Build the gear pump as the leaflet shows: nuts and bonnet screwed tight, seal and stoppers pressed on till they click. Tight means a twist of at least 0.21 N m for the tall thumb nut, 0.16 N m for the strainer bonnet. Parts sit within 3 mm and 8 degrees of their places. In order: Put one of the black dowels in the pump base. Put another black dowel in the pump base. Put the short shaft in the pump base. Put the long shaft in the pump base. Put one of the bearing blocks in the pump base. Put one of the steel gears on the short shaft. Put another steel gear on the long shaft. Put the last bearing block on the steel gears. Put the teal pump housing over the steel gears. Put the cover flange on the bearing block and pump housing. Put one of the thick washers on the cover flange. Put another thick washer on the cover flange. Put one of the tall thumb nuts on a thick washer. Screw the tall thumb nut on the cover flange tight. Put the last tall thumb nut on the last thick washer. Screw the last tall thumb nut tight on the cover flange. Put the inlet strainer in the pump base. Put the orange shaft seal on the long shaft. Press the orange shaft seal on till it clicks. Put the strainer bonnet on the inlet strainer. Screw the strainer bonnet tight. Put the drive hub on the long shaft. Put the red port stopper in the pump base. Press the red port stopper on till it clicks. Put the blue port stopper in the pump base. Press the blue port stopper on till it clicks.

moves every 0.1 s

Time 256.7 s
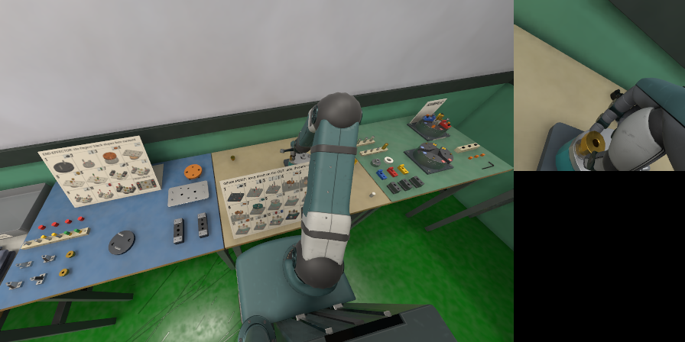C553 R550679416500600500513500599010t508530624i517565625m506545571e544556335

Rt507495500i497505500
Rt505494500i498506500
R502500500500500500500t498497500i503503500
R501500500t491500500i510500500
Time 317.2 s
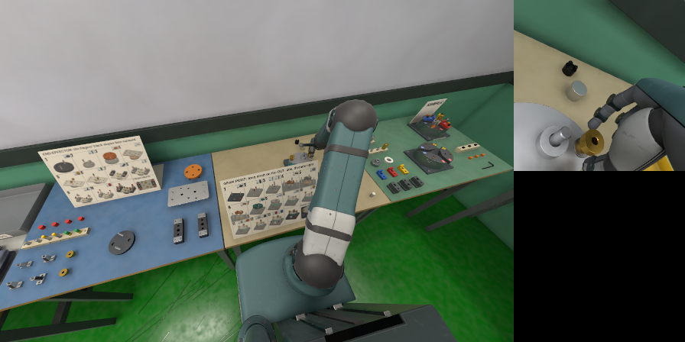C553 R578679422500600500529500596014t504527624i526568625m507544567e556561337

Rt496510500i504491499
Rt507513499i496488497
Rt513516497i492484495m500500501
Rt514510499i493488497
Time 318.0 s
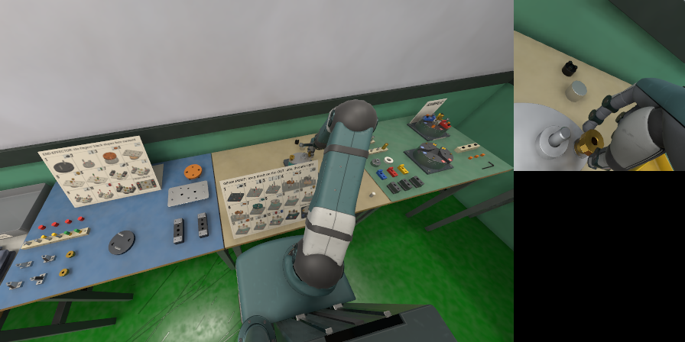C553 R578679422500600500529500596004t504533625i527561625m507544569e556561337

Rt514513495i492487494
Rt514515494i493486494
Rt513516494i495485495
Rt512518494
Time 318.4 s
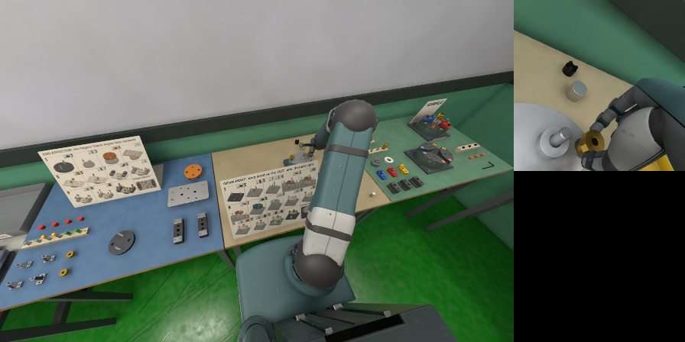C553 R578679422500600500529500596010t511529624i517565625m507544570e556561337

Rt505500500i497501500
Rt503497500i499504500
Rt502496500i500505500
Rt498497500i502503500
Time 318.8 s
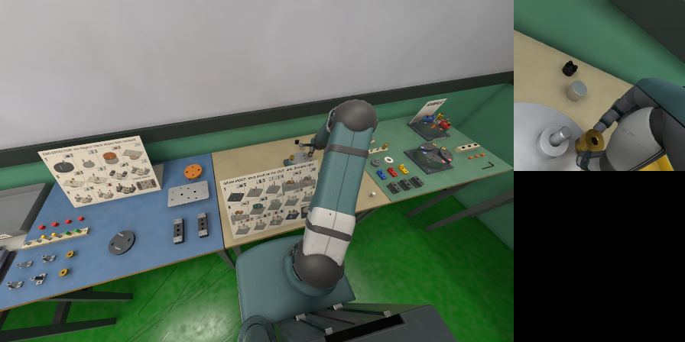C553 R578679422500600500529500596015t516527624i515570625m507544570e556561337

Rt491499500i509500500
Rt484504500i514496500
Rt484508500i515492500
Rt491509499i508491499
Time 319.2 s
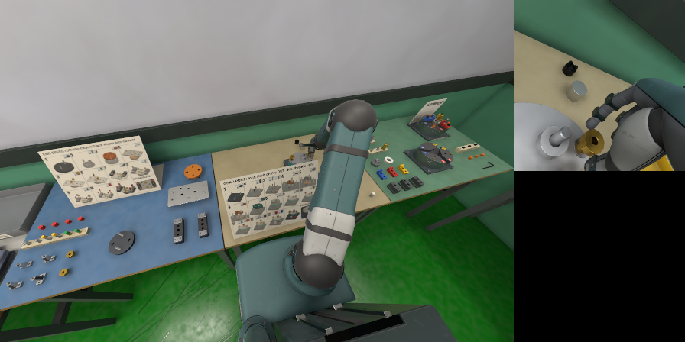C553 R578679422500600500529500596012t501528625i529567626m507544570e556561337

Rt502512499i499489498
Rt511515498i493485496
Rt512515497i492485495
Rt514509499i494489496
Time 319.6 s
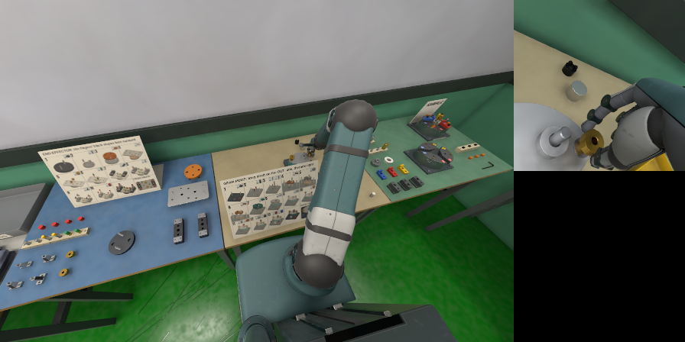C553 R578679422500600500529500596001t501536624i529560625m507544570e556561337

Ri494489496
Rt514510497i493489495
Rt514511496i493488495
Rt515513495i493488494
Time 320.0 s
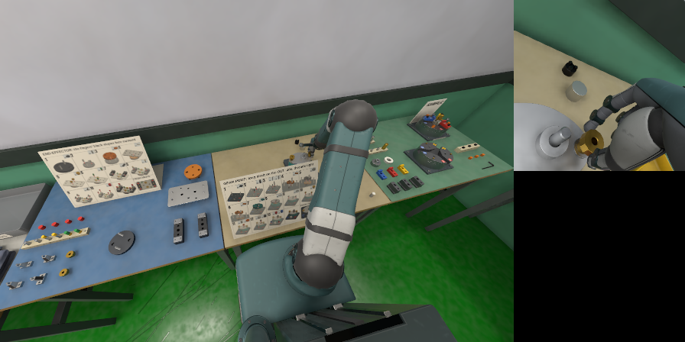C553 R578679422500600500529500596005t505533624i525563625m507544570e556561337

Ri493487495
Rt514516495
Rt512517494i496484495
Ri499484495
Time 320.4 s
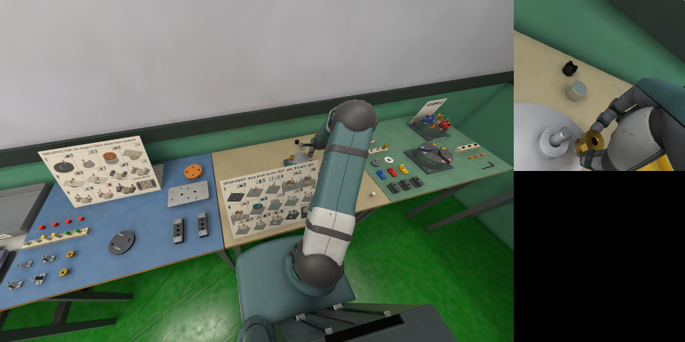C553 R578679422500600500529500596010t513529625i517566625m507544570e556561337

Rt504498499i498502500
Rt502495500i499505500
Rt500496500
Rt493498500i505502500
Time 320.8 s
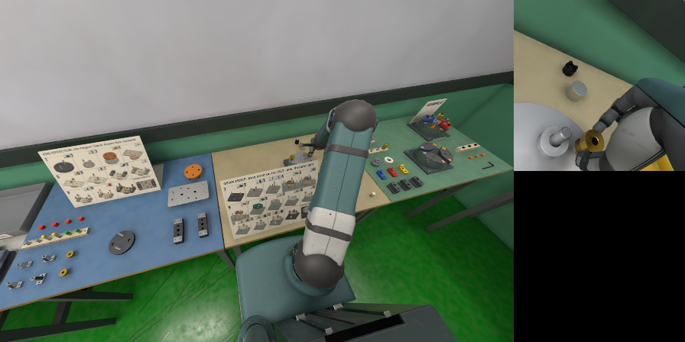C552 R578679422500600500529500596016t516526624i515570625m507544570e556561337

Rt486502500i512498500
Rt483507500i516494500
Rt488509500i512492500
Rt497511500i503490499
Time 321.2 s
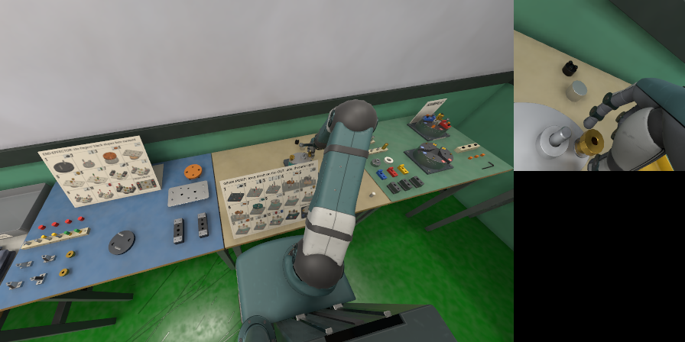C553 R578679422500600500529500596009t499530625i531565626m507544570e556561337

Rt508514499i495486497
Rt513516497i492484495
Rt514509498i493489496
hold
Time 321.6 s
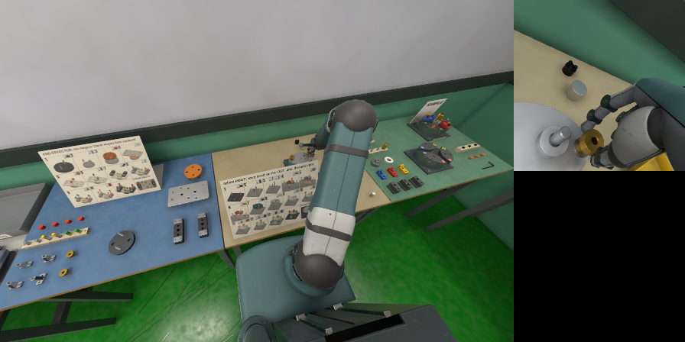C553 R578679422500600500529500596000t501536624i529560625m507544570e556561337

Rt514509498i493489495
Rt514511497i493489495
Rt515512496i493488495
Rt514514495i493487495
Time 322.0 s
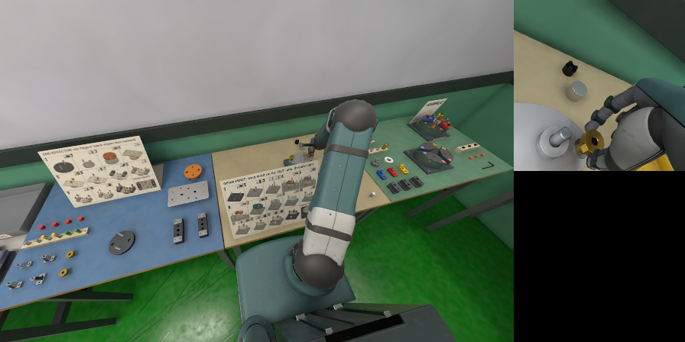C553 R578679422500600500529500596006t506532624i524563625m507544570e556561337

Rt514515495i494486495
Rt513517494
Ri498484495
Rt505499499i498502500
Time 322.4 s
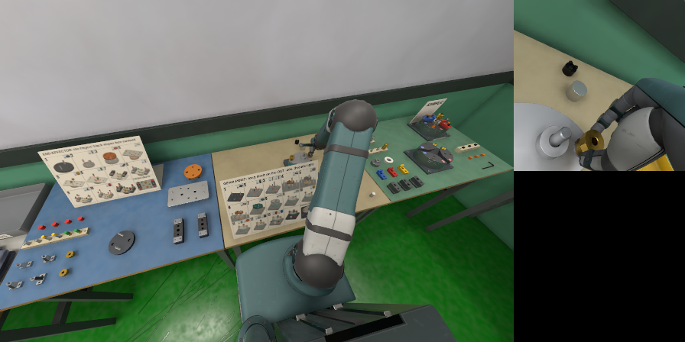C553 R578679422500600500529500596010t514529625i516566625m507544570e556561337

Rt503496500i498505500
Rt502496500i499505500
Rt496497500i503503500
Rt489500500i510500500
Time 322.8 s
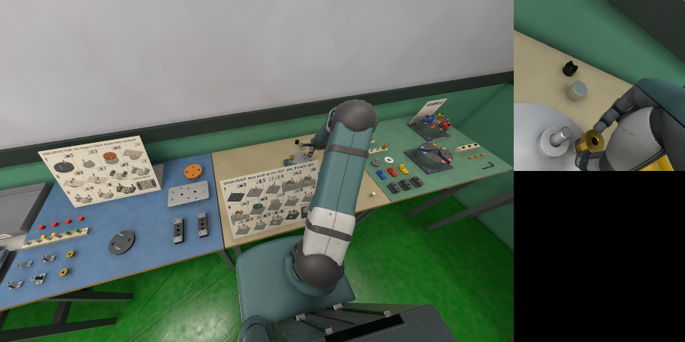C553 R578679422500600500529500596017t516525624i515571626m507544570e556561337

Rt483505500i515495500
Rt484508500i514492500
Rt493510499i507491499
Rt505513499i498488498
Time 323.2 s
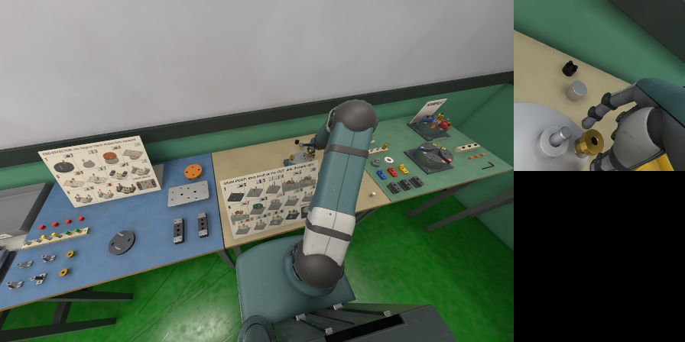C553 R578679422500600500529500596007t498532625i532563625m507544570e556561337

Rt512516498i492485496
Rt515510499
hold
Rt514509498i494489495
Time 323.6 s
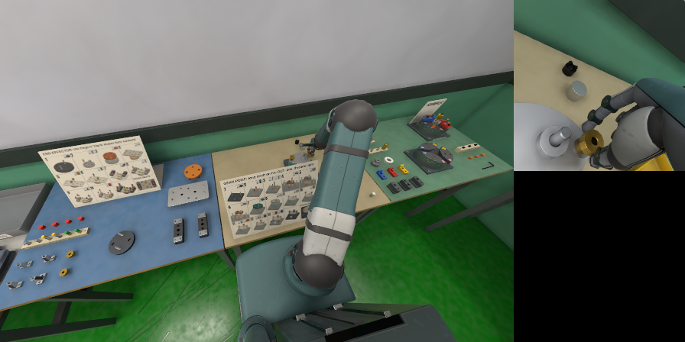C552 R578679422500600500529500596002t502535625i529560626m507544570e556561337

Rt514511497i493488495
Rt514512496i492488494
Rt515513495i493487494
Ri494486495
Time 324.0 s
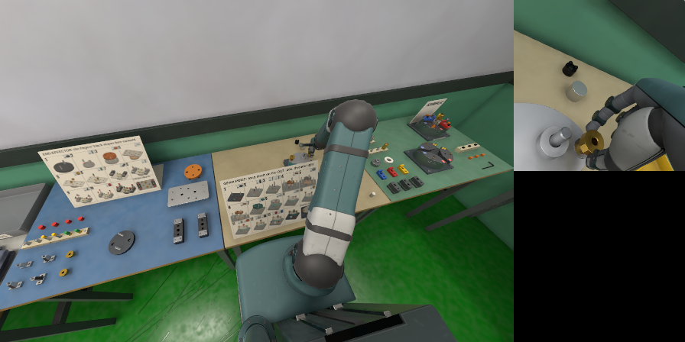C553 R578679422500600500529500596007t506532624i523564625m507544570e556561337

Rt513516495i495485495
Rt512517494
Rt506499500i496501500
Rt504497500i498503500
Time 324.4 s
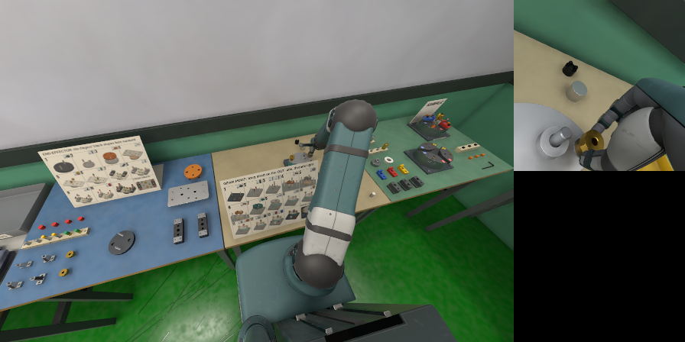C553 R578679422500600500529500596011t513529625i516566625m507544570e556561337

Rt503495500i498505500
Rt500497499i501504499
Rt492499500i507501500
Rt485503500i514497500
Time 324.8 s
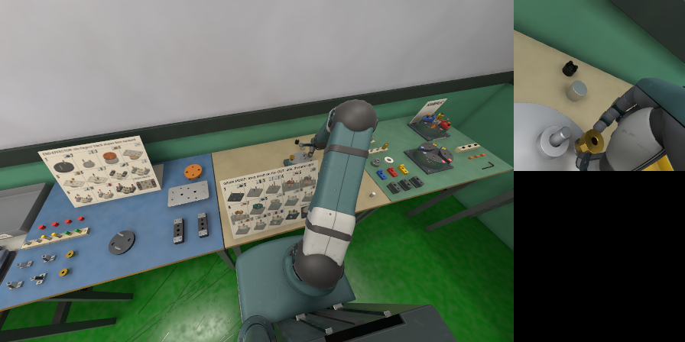C553 R578679422500600500529500596017t514525624i517571625m507544570e556561337

Rt483507500i515493500
Rt489509500i510492500
Rt500512499i501490498
Rt510515498i494486496
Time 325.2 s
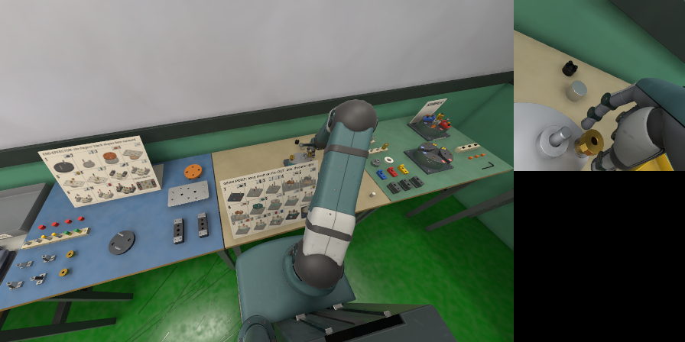C553 R578679422500600500529500596004t498534625i531562625m507544570e556561337

Rt513516497i492484495
Rt514509499i494488497
Ri494489496
Rt514510498i493489495
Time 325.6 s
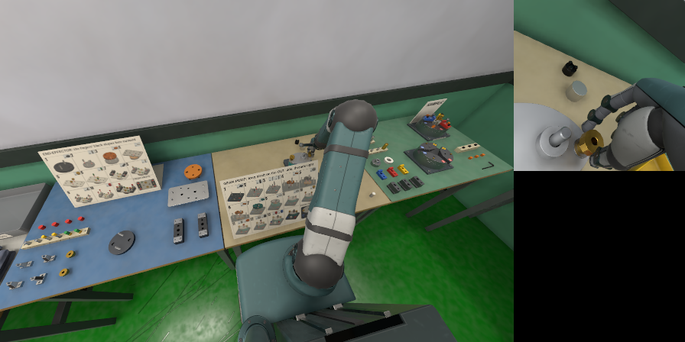C552 R578679422500600500529500596002t502535624i529561625m507544570e556561337

Rt514511497i492488495
Rt515512496i492488495
Rt515513495
Rt516514495i495486495
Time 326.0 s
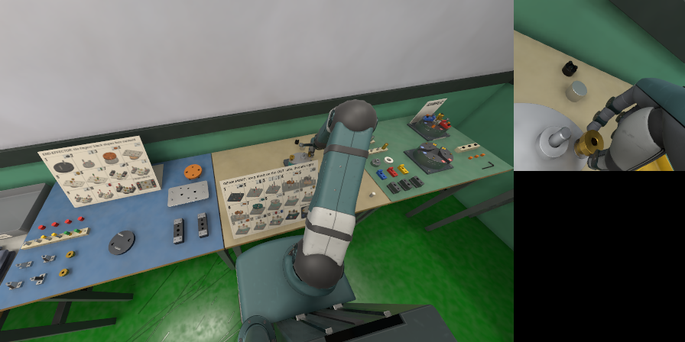C553 R578679422500600500529500596006t504533624i521564625m507544570e556561337

Rt516515495i496485495
hold
Rt511497501i496503500
Rt509495500i498506500
